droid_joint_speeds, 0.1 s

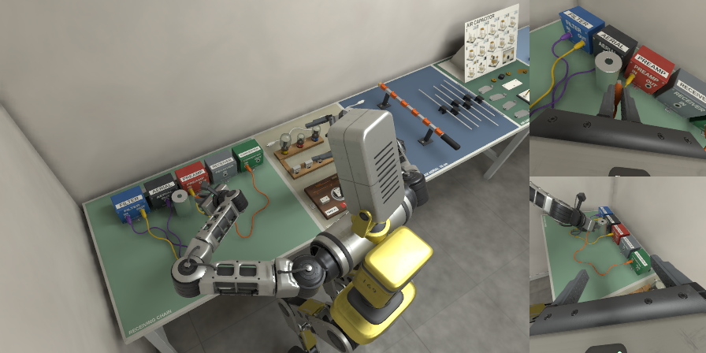R joints 54 42 -12 141 -102 89 2, 375 -110 303, 59 66 -47, 81 -47 35, 110. L joints 93 55 -103 120 -149 78 93, 537 260 118, 77 24 -59, 30 -95 0, 13. Torso joints 331. Base. Camera -154 532 1156, 47 -39 -79, -63 -78 1

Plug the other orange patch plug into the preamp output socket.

[-0.02, 0.01, 0.01, -0.01, 0.00, -0.01, -0.01, 0.00, -0.12, -0.25, 0.00, -0.44, -0.01, -0.73, -0.47, 1.00, 0.000, 0.000, 0.000, 0.00]
